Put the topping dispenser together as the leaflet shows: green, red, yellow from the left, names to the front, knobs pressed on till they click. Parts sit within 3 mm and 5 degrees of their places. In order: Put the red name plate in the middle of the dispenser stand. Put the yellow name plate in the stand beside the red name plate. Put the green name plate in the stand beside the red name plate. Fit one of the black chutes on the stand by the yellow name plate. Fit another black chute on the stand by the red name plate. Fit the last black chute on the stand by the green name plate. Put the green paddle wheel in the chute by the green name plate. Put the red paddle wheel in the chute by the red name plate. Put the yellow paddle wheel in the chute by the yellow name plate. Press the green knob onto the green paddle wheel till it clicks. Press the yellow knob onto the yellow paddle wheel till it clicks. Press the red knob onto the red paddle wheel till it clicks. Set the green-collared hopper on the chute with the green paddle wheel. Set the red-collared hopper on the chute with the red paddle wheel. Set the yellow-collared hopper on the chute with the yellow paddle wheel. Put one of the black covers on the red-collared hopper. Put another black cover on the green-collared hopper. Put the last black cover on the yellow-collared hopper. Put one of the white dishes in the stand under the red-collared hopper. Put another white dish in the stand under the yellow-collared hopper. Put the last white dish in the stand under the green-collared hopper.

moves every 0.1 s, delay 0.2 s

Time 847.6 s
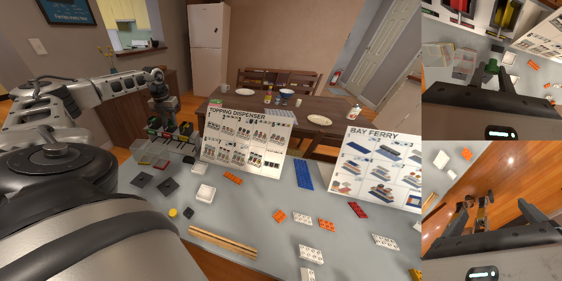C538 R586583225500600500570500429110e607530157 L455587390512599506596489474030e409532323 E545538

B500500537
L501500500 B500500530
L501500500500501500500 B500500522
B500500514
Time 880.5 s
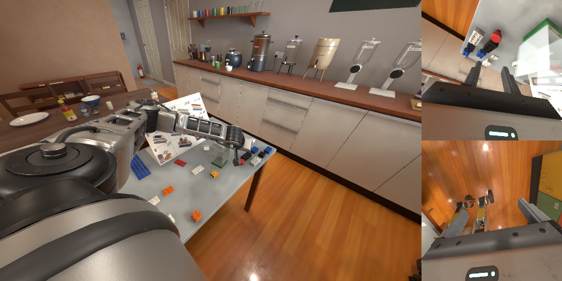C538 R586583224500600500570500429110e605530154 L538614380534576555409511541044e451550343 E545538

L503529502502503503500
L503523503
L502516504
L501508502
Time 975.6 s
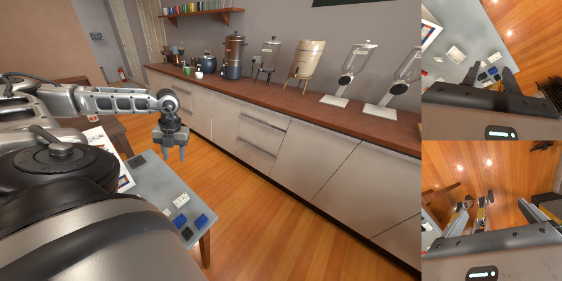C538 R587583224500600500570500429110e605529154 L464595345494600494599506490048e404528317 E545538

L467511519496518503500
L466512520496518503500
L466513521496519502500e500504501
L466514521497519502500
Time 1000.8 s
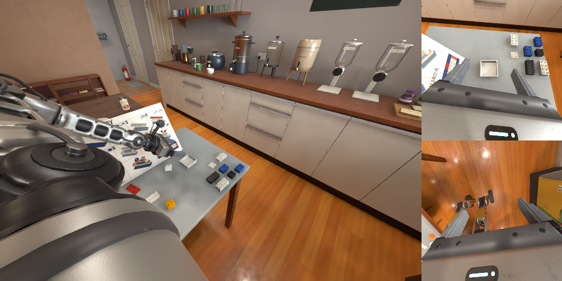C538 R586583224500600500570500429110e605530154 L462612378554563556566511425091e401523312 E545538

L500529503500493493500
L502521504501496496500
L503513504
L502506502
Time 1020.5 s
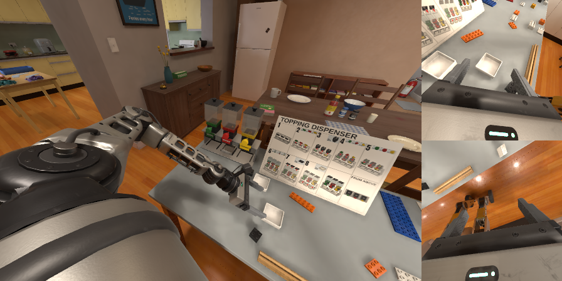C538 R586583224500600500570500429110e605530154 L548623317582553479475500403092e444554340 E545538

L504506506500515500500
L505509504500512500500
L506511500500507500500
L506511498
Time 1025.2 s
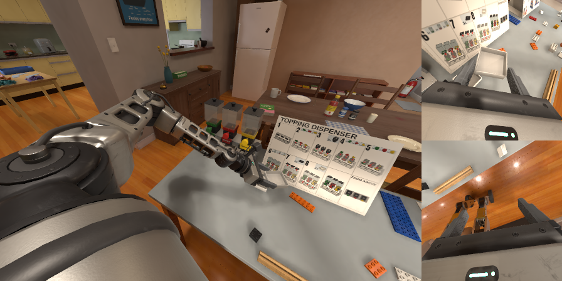C538 R586583224500600500570500429110e605530154 L559613338585553503503500400069e454542344 E545538

L489481523500481500500
L487481522500482500500e492491499
L485481522500482500500e489493499
L482481521500481500500e490496499
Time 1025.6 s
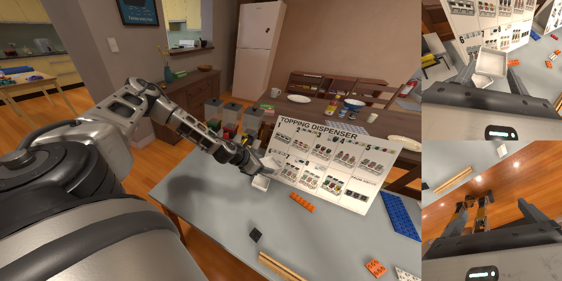C538 R586583224500600500570500429110e605530154 L555605349581553527532500405069e452535345 E545538

L481483520500481500500e492495497
L479486519500481500500
L478488517501481500500
L476492516501481500500
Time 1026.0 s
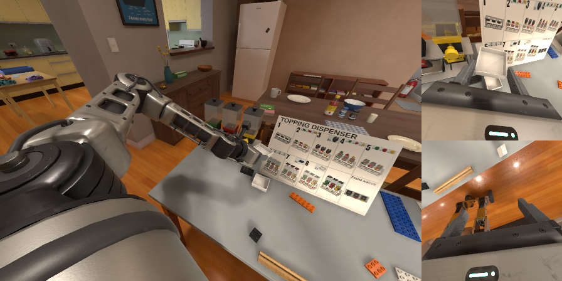C538 R586583224500600500570500429110e605530154 L548597358570553548557500418069e447533344 E545538

L476498515500482500500
L478511512500484500500
L483526509500487500500
L490540506500492500500
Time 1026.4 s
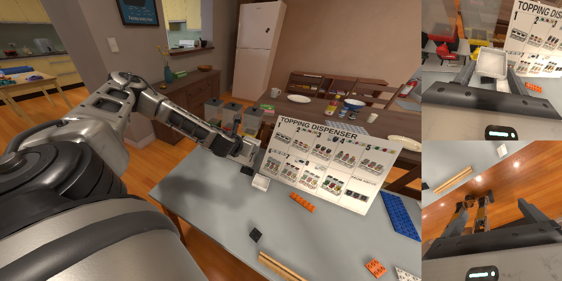C538 R586583224500600500570500429110e605530154 L537593365553553566578500437069e445532343 E545538

L495550503500496500500e519522502
L498554502e519528500
L501553503e516531498
L506545510e517527497
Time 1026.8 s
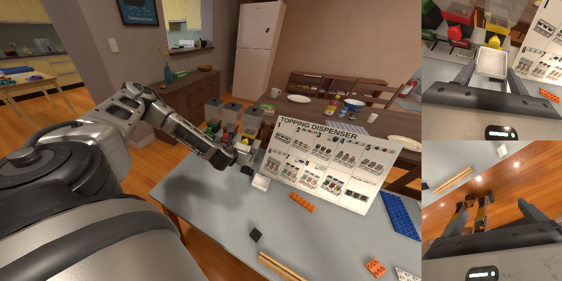C538 R587583224500600500570500429110e605530154 L532610368544553573586500449069e450540344 E545538

L511534517
L511521516
L507511512
L503504506
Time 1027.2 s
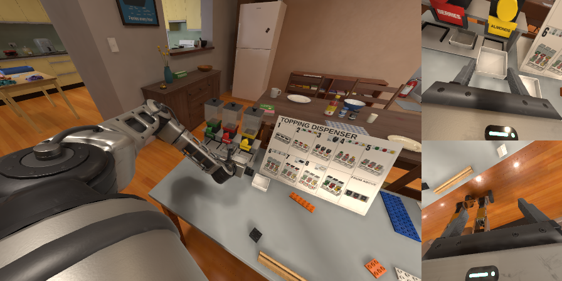C538 R587583224500600500570500429110e605530154 L534629373544553573586500449069e458551343 E545538

L501501502
hold
L500499500
hold
hold
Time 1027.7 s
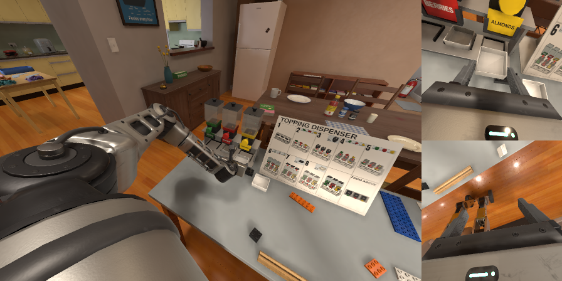C538 R586583224500600500570500429110e605530154 L537632376544553573586500448069e461553343 E545538

hold
L503500505501500501500
L506500511502500502500
L510501517502500503500
L512502521502500504500
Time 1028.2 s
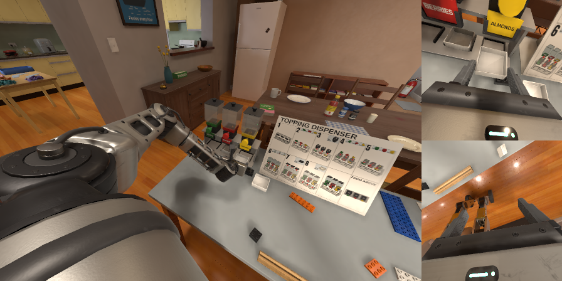C538 R586583224500600500570500429110e605530154 L537632377543553573586501448069e462553343 E545538

L510505517502500504500
L506509508502500503500
L502510502
L500507500
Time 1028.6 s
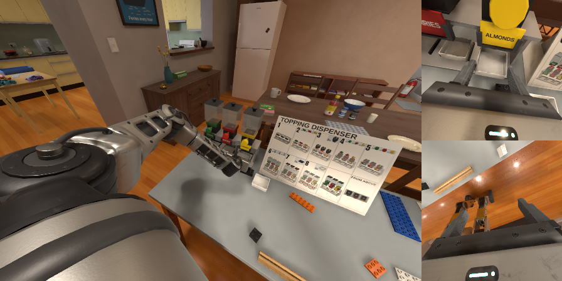C538 R586583224500600500570500429110e605530154 L541633384541553575585507449069e467554342 E545538

L501504499
L503501498
L502501499499500497500
L500503501497500495500
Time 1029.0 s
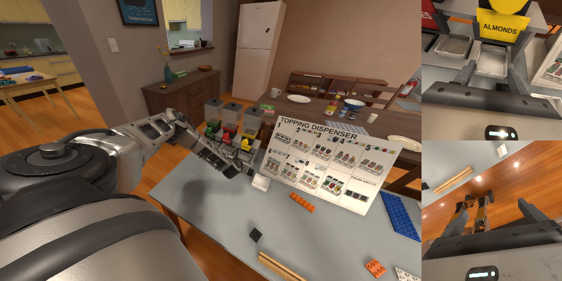C538 R586583224500600500570500429110e605530154 L542637385540552575585508449069e470556341 E545538

L501504504497500495500
L502504507497500496500
L505502510
L506500512
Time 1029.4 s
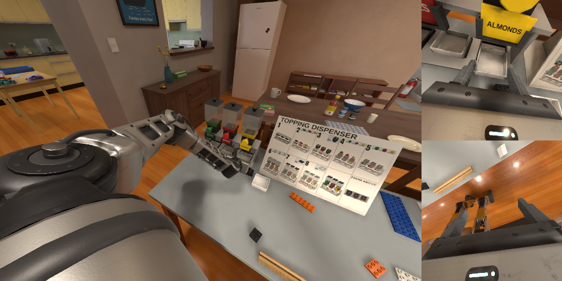C538 R586583224500600500570500429110e605530154 L543638386543552573586501448069e469557341 E545538

L507499511
L507499510
L506500510
L504501508
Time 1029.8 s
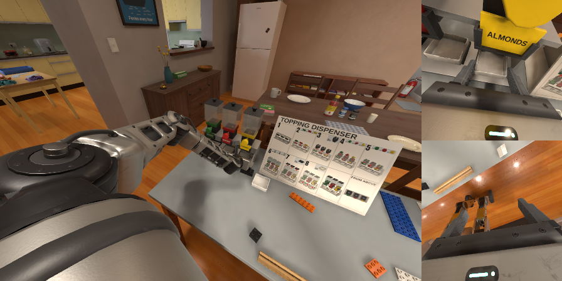C538 R586583224500600500570500429110e605530154 L546638390544553573586500448069e471558341 E545538

L503501504
hold
hold
L500500501500500500510
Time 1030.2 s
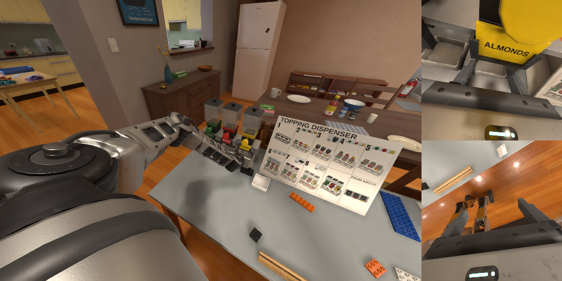C538 R587583224500600500570500429110e605530155 L547639393544553573586500448069e473559340 E545538

L499500499500500500508
L496498495
L493496490e494493504
L489492481
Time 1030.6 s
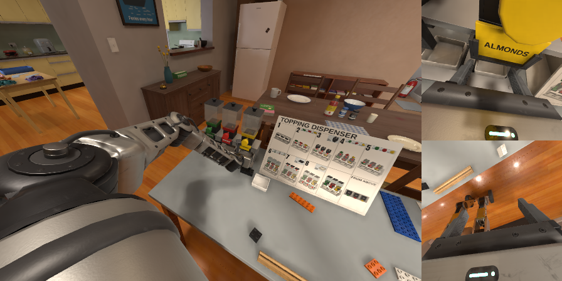C538 R586583224500600500570500429110e605530154 L547639393544553573586500448077e473559340 E545538

L484489472
L482485464
L485484458
L498483456
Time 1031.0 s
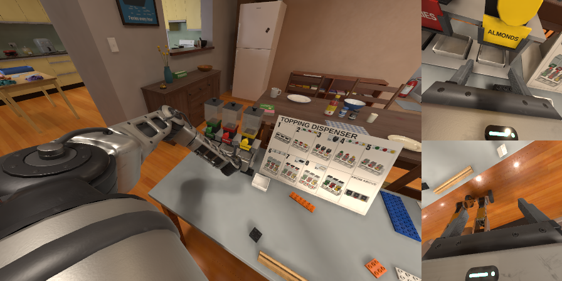C538 R586583224500600500570500429110e605529154 L541634383544553573586500448077e467555342 E545538

L512483456500500500515
L520485455
L522488455e527504497
L521492456e530506495
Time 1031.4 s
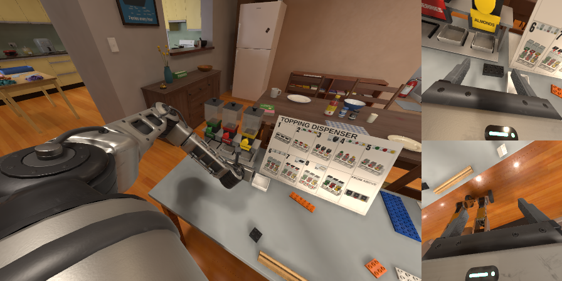C538 R586583224500600500570500429110e605529154 L542627364544553573586500448092e463553343 E545538

L520496459500501500500e529509493
L517504470
L514509482
L509511494
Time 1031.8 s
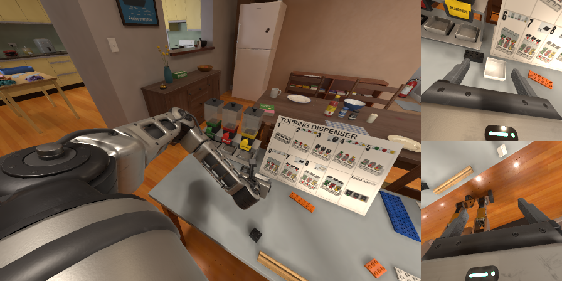C538 R586583224500600500570500429110e605530155 L551624345545553572585500448092e475555341 E545538

L505510502
L502507503
hold
hold
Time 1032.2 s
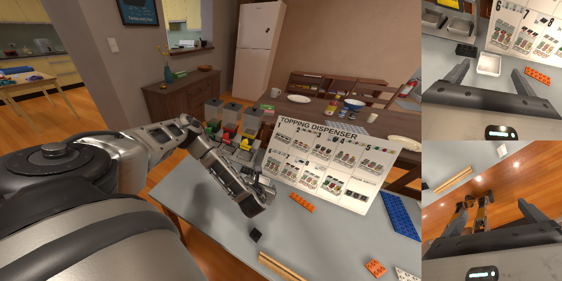C538 R586583224500600500570500429110e605530154 L554628343544553572585500448092e480559338 E545538

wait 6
L501500500
hold
L501500500
hold
hold
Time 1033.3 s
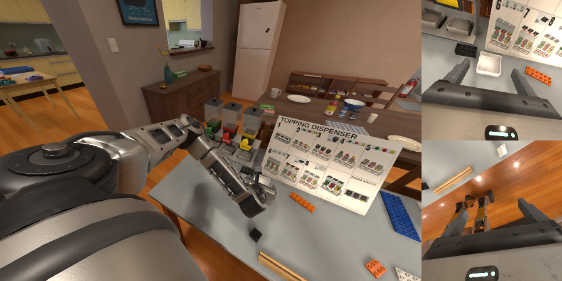C538 R586583224500600500570500429110e605530154 L554629343545553572585500448092e481560338 E545538

L501503502
L502508504
L504515507
L505519509
L505519509
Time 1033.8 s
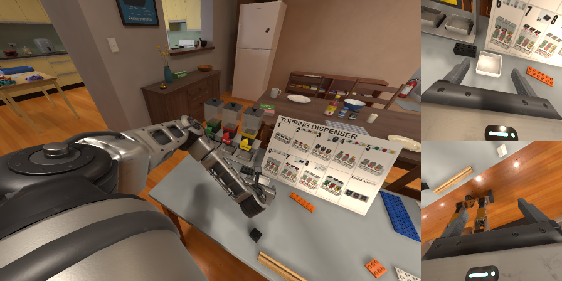C538 R586583224500600500570500429110e605530154 L555631345545553572585500448092e481560338 E545538

L504517508
L504513505
L502509504
L501504502
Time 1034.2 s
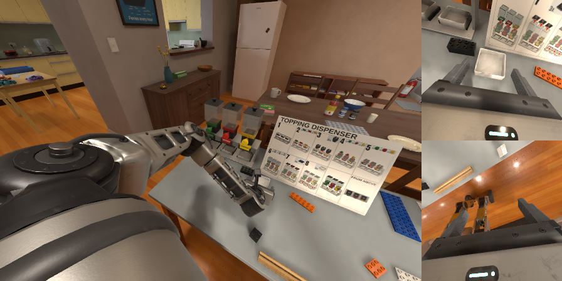C538 R586583224500600500570500429110e605530154 L557639348545553572585500448092e483564335 E545538

hold
hold
L500500500501500500460
L500500501501500500460
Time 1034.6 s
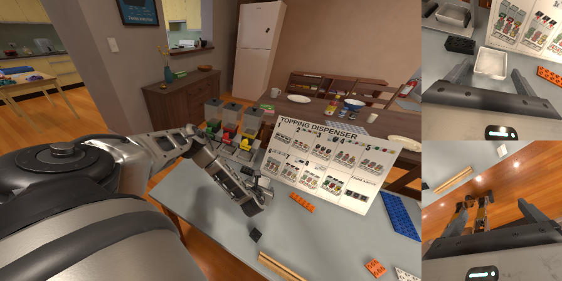C538 R586583224500600500570500429110e605530154 L558641349545553572585500448092e484566335 E545538

L500500500500500500460
L500500500500500501490
L500500500500500501490
L500500500500500500490
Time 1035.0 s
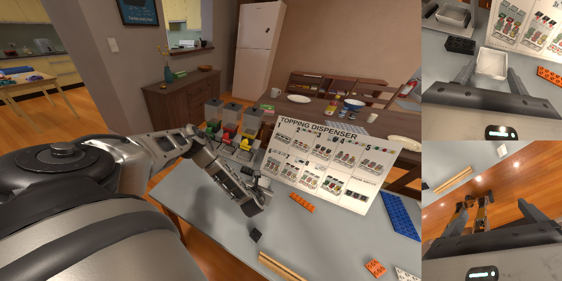C538 R586583224500600500570500429110e605530154 L558641349545552572585500448069e484566335 E545538

hold
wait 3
L500494500
L500486499
L499477499
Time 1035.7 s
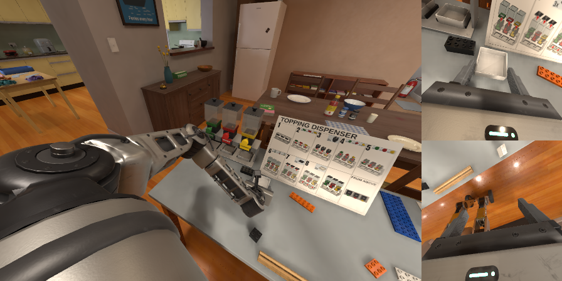C538 R586583224500600500570500429110e605530154 L558640349544553572585500448069e484566335 E545538

L497472500e494482510
L489478506
L478489513
L467497521
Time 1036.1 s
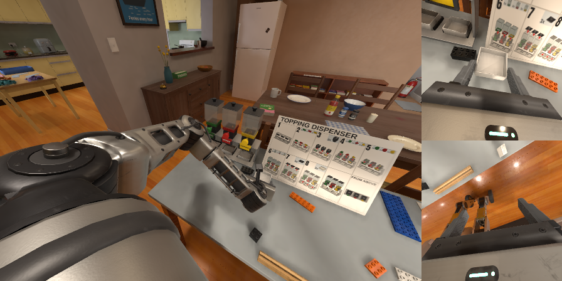C538 R586583224500600500570500429110e605529154 L557630349545553572585500447069e482560338 E545538

L459500527
L455501530
L454501530e458486504
L454502530e460486501
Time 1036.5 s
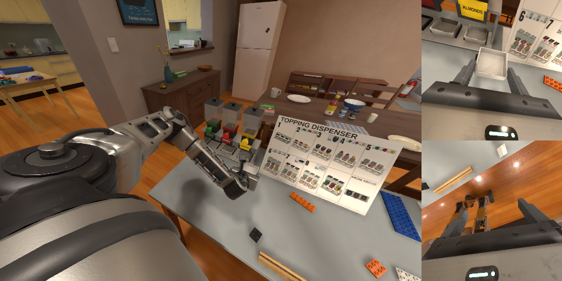C538 R586583224500600500570500429110e605529154 L544629357544553572585500448069e468555342 E545538

L454502530500499500500e458489497
L454502530e456493493
L454501530e459492491
L454501530e463491490
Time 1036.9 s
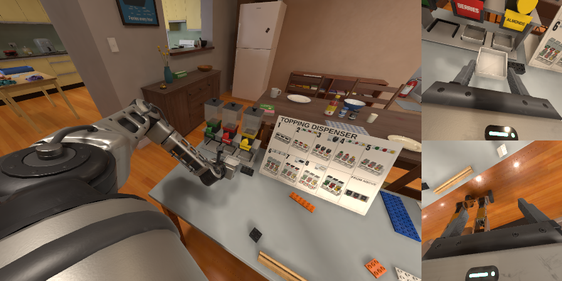C538 R586583224500600500570500429110e605530154 L524630370544553573585500448069e449550342 E545538

L455501530
L458502531
L463502533
L475503534
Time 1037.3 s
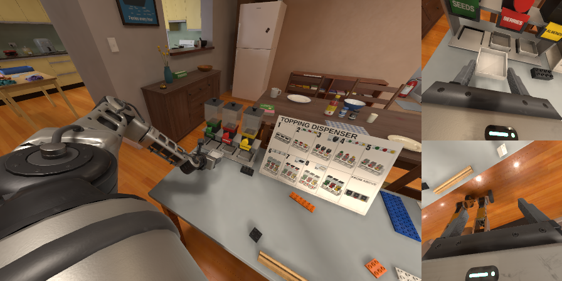C538 R586583224500600500570500429110e605530154 L502630385544553573585500448069e433546338 E545538

L488503533
L497503525
L499502517
L499501508
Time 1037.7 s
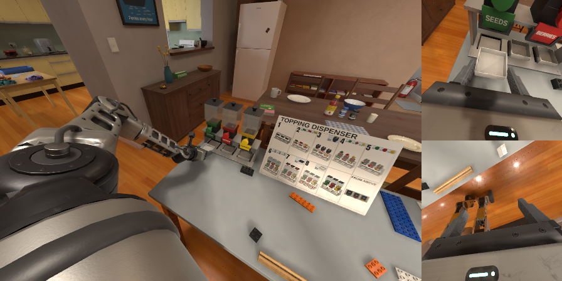C538 R586583224500600500570500429110e605530154 L493631400544553573585500448069e429546337 E545538

hold
hold
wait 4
L502500504501500501500
L505500509501500502500
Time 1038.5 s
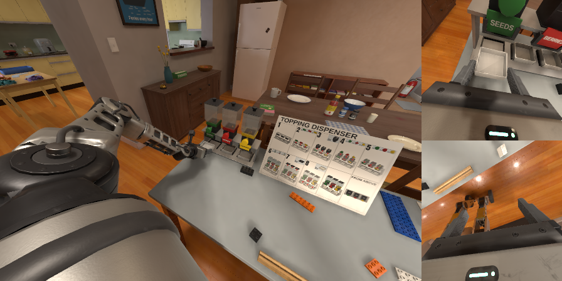C538 R586583224500600500570500429110e605529154 L492632403544553573586500448069e431547337 E545538

L508502514502500503500
L510505517503500504500
L508507513502500504500
L504508507501499503500
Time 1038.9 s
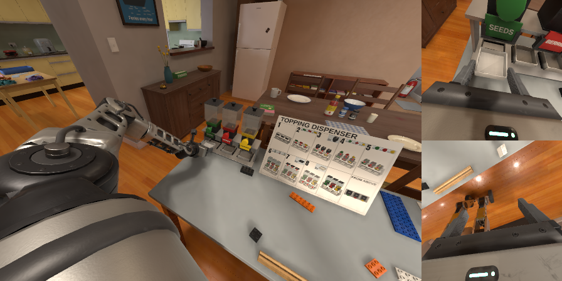C538 R586583224500600500570500429110e605529154 L494632405543553573586503448069e434548338 E545538

L501508503
L500507500
L502504499e505501501
L503501498500500499500e505499502
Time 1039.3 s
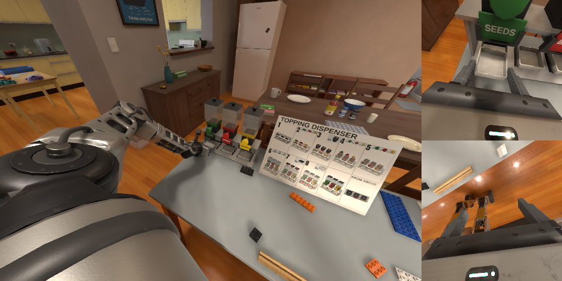C538 R586583224500600500570500429110e605529154 L497636410540553575586508449069e440551340 E545538

L502501499499501497500e502501501
L500503501497501495500e497504498
L501504504497500495500
L503503507498500496500
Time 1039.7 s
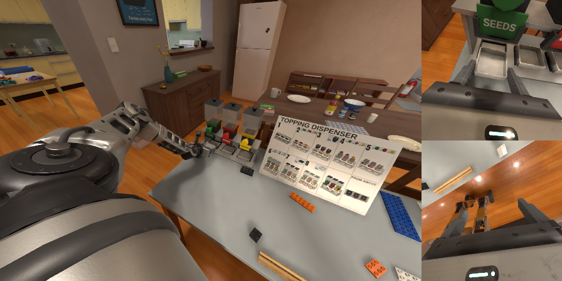C538 R586583224500600500570500429110e605530154 L497637410541552575586507449069e441551340 E545538

L507501512499500498500
L508501515
L510500517
L509500516
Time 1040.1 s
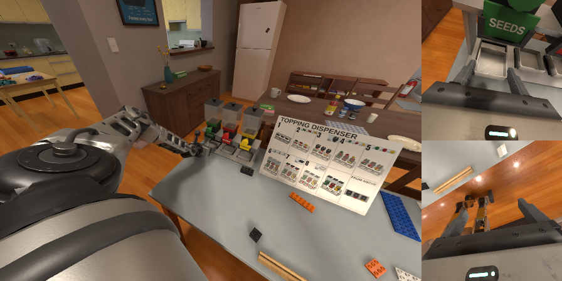C538 R586583224500600500570500429110e605530154 L499638413544552573585500448069e442554340 E545538

L507500513
L505501509
L503501505
hold
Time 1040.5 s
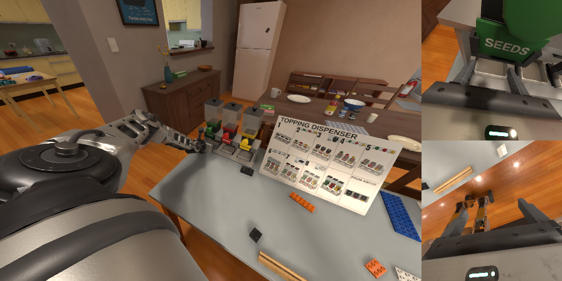C538 R586583224500600500570500429110e605530154 L502638420544553573585500448069e448557340 E545538

hold
L501500501500500500510
L500499500500500500508
L497498495
